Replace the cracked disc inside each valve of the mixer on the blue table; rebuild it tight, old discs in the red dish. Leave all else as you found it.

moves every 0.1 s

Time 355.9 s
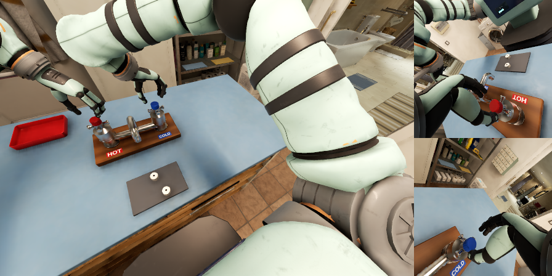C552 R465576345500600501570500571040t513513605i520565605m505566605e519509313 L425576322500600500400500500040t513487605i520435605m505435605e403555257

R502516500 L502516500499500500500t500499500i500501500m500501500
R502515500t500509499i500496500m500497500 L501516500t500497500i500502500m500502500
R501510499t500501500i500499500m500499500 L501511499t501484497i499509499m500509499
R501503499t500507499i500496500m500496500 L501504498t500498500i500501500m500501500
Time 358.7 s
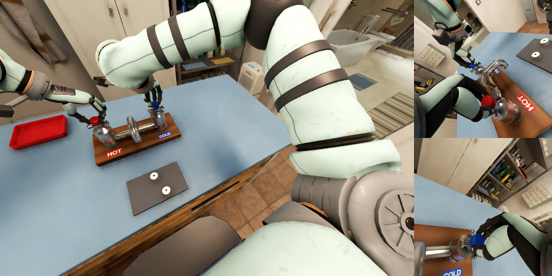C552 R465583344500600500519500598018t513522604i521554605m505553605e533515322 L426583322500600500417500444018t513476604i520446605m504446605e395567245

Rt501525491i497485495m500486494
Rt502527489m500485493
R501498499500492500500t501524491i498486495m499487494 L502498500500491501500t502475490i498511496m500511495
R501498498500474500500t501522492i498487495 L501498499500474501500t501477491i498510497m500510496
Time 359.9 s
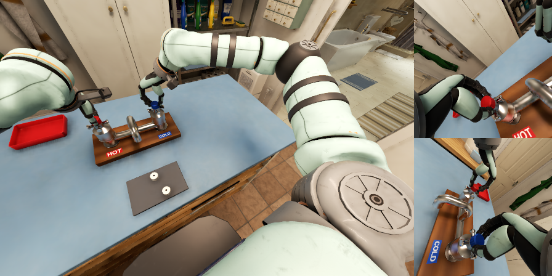C552 R465582344501600500400501501019t512523604i520555605m506554606e561536332 L426582322501600500570499429019t511477604i520446605m506445605e393554247

R502498499499443501500 L502498500499443501500
R502498499499443500500 L503499500499444501500t504481494e540433529
R502497499499447500500t503516495 L503499498498448501500e554420525
R502497499500455501500e453515495 L501498498498454500500e566428519
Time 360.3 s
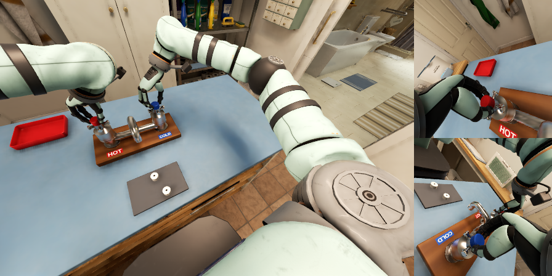C552 R465583345500600500432500427019t512523604i520554606m506554606e547545333 L426583322500600499600500502019t512475604i521445605m506444605e411526259

R502497499500468501500e462516494 L500497499500466500500t504483495e556454513
R502497499500485500500 L500496500502483500500
R502497499 L500496500501496500500
hold
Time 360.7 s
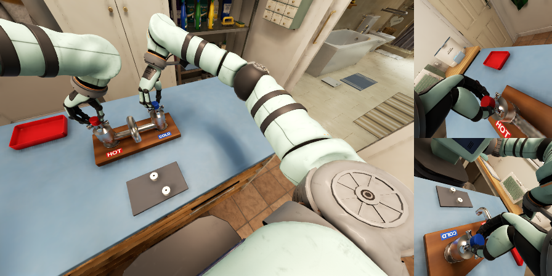C552 R465582344499600499449499414019t512523604i520554606m506554606e538549331 L426583322500600500597500524019t512476604i520446605m506445605e425513262

Lm499509497
Rt501509497i499494498m499493497 Lt502490497i499504499m499505498
Rt500501500i500499500m500499500 L501497499t500499500i500501500m500501500
Rt500499500i500501500m500501500 Lt500501500i500499500m501499500
Rt500499500i500502500m501502500 L501497499500501500500t500501500i500498500m501498500
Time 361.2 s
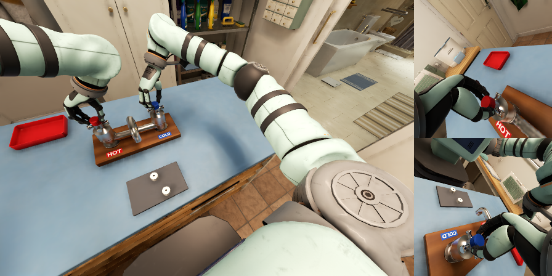C552 R465582344499600499449499414022t512521604i520556606m505556606e537549331 L426582322500600500597500524022t512478605i520444605m506443605e425513261

R502498499500502499500t500498500i500502500 Lt500501500i500498500m500498500
Rt500497500i500502500m500502500 L501498499500501500500t500502500i500497500m500497500
R501498498500509500500t500493500i500508499m500508499 L501498499500508500500t501507500i500494500m500494500
R501499498501524500500t501495500i500507499m500508498 L500498499500524500500t501506500
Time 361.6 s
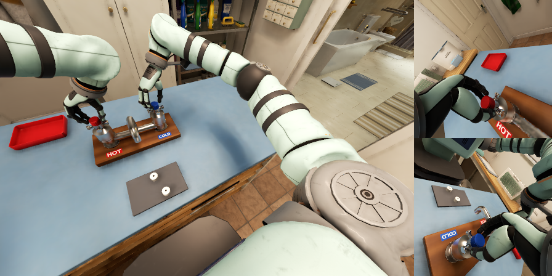C552 R465582344500600500439500421032t512517604i520561605m506561606e539549332 L426582322500600500599500513031t512482605i520440605m506438605e423513261

R501499498501538500500i500505500m500506499 L500499498500538500500i500496500
R500498498500547500500i500501500m500501500 L500499498500547500500
R499498498500551500500 L500499498500551500500
R499499499500552500500 L500499498500552499500m499500500
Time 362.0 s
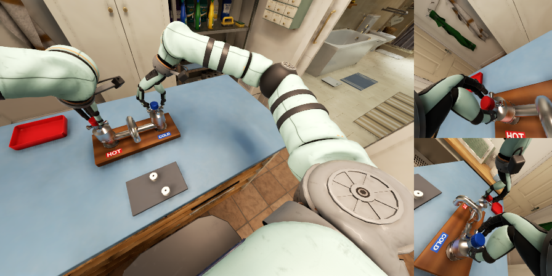C552 R465582345501600500404501471037t513515604i520564605m506564605e555548333 L426582322500600500588500453036t513485605i520437605m506436605e406516251

R500498499500552501500 L499499498500552499500
R500498498500552501500 L499499498500552499500
R500498498500552501500 L499499498500552499500
R500498499500553501500 L499499499501552499500
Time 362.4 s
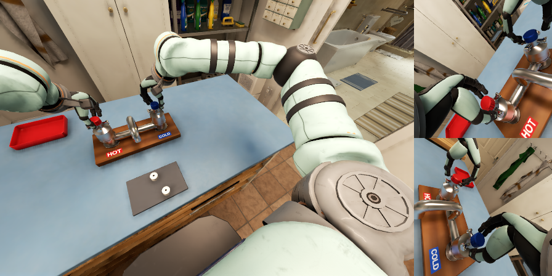C552 R465583345501600500418501557036t513515604i520564605m506564605e560538333 L426582322500600499517499402036t513485605i520437605m505436605e390527238

R500498500500553500500 L499499499501552499500
R499498500500553500500 L499499499500552499500
R500499499500553500500 L500500500500553499500
R500499499500553499500 L501499500500553499500
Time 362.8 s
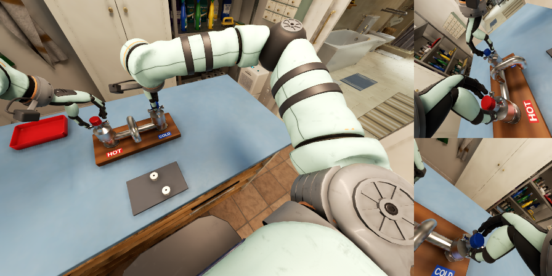C552 R465583345499600499484501599036t513515604i520564605m506564605e546528330 L425583322499600499441499419036t513485605i520437605m505436605e386538235

R500498499500552499500 L501499500500552499500
R501498499501552499500 L501499499500552500500
R502498499500549499500e452479474 L502498499501549500500
R501498498500542499500e457480471 L503498499501541500500e527509534
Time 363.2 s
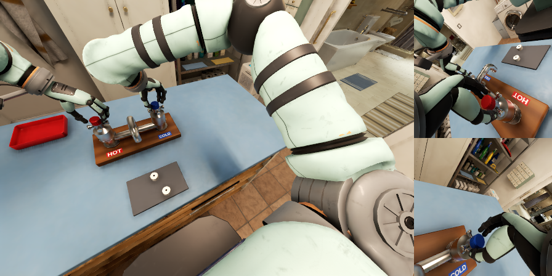C552 R466583345500600500556500583036t513515604i520564605m506564605e526517321 L426582322501600500402501482036t513485605i520437605m505436605e393546247

R501497498500529499500e466485474 L503498499500529501500
R501497498500513500500 L502499498500514501500
R501497499
R501498499500500500500
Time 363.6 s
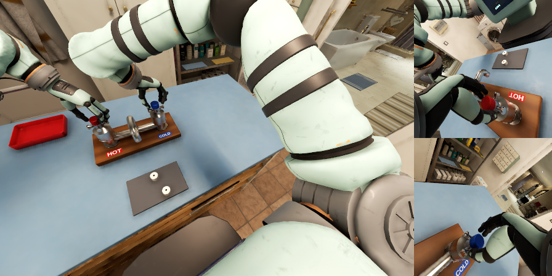C552 R465582345500600500571500571036t513515604i520564605m506564605e518512314 L426582322501600501400501501036t513485605i520437605m505436605e399548253

R501499499
Rt500505500i500495500m500495500 Lt500495500i500505500m500505500
hold
Ri500495500m500495500 Lt500495500i500505500m500505500
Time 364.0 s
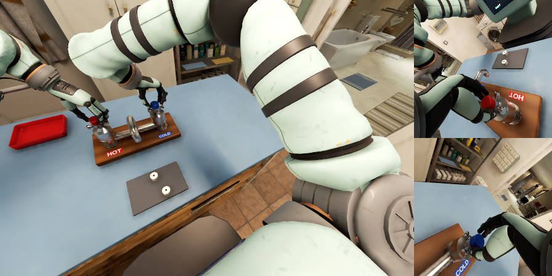C552 R465582345500600500571500571030t513518604i520560605m506561605e518512314 L426582322500600501400500501030t513482605i520440605m505440605e399547253

Rt500504500i500495500m500495500 L501498499t500495500i500505500m500505500
Ri500495500m500495500 Lt500496500i500505500m500505500
Rt500499500i500495500m500495500 Lt500495500i500505500m500505500
Rt500498500i500495500m500495500 Lt500501500i499500500m500505500
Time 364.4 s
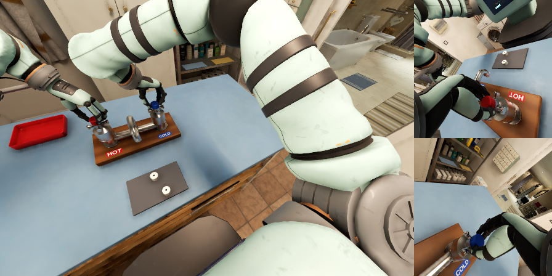C552 R465582345500600500571500571023t513519604i520555605m506555606e518512314 L426582322500600501400500500022t513479605i521445606m505445606e399547253

Rt500501500i500499500m500499500 Lt500495499i499502499m500502499
Rt500507499i499498499m499498499 Lt501488497i499505499m500504498
Rt501513497i499496498m499496497 Lt501485496i499506499
Rt501516496i499493498m499493497 Lm500505498
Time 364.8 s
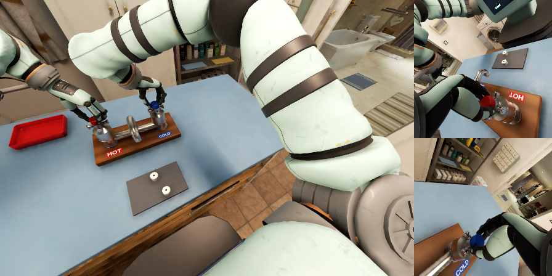C552 R465582345500600500571500571020t513521604i520554605m505554605e518512314 L426582322500600501400500500020t513477604i520445606m505445605e399547253

Lt501486496i499507498m500507497
R502498499500492500500t500509498i499495498m500495498 L502498499499492501500
R502498499500476500500 L502498499499476501500t500486496e487506486
R502498499500462500500 L501498499500462501500
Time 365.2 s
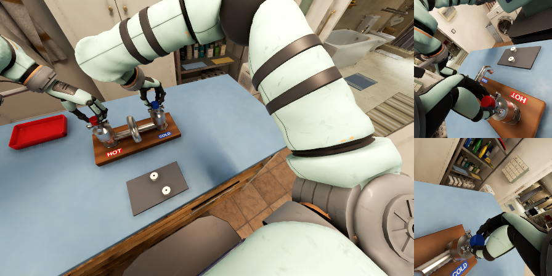C552 R465582344501600500551500586020t513521604i520554605m505553605e522512316 L426582322499600499403499476019t513477604i520446605m505445605e396548250

R501498499500453500500t500511498i499494499 L501498499500453501500t500485496i499507498
R501498499500449501500t500513497m500494498 L501498499500448500500
R502498499500447501500t500514496i499492498 L501498499501447500500t501484496
R502498499500447501500m500493497 L501498500501448500500
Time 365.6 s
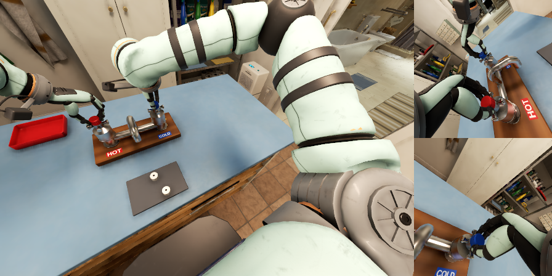C552 R465582344501600500486500599019t513522604i520554605m505554605e541518326 L426582322499600499440498420019t512477604i520446605m505445605e386544237

R501498499500447500500m500492497 L501498499501448500500
R501498499500447500500t499512497 L501498499501447501500
R502498499499447501500 L500498499500447501500
R502498499499447501500 L500498499500447500500
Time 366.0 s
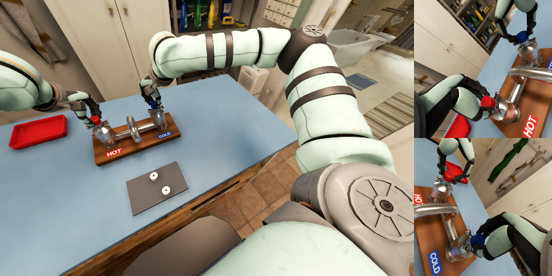C552 R465582344501600500414501550019t513523604i520554605m505554605e558529331 L426582322500600498526498403019t512477605i520446605m505445605e388533237

R502498499500447501500 L501498499501447501500
R501498499500447501500 L500498499501447501500t503485495m499508497
R501498500500447501500 L500498499500447501500
R501498500499447500500 L500498499500447501500
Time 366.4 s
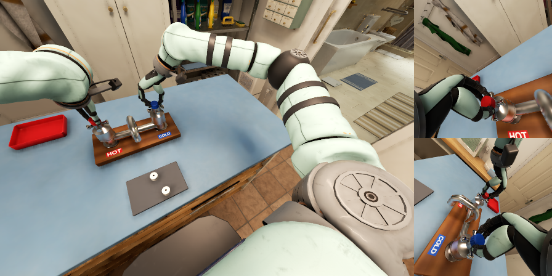C552 R465582344501600501404501473019t513523604i520555605m505555605e558541333 L426582322500600499588499452019t513477604i520446605m505445605e401522250

R501498499499447500500 L500498499500447501500
R501497499499450501500 L500498499500451501500
R501497499500459500500 L501498499501459501500e543489521
R500498499500471500500e465508494 L501498499501471501500e537488515
